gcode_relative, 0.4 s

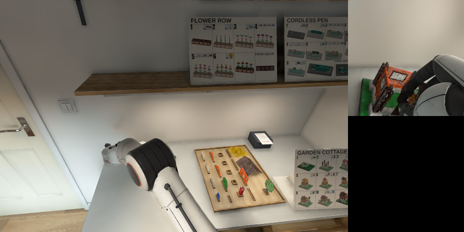R 740 270 62, 27 -11 -96, 62 -74 26, 0, tips 24 72 171, 32 89 177, 7 45 138, -13 47 96, -28 49 86. Base. Camera 31 150 823, 84 -7 -54, -9 -100 0

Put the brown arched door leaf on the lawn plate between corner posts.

G91 G1 X-0.4 Y-0.3 Z2.6
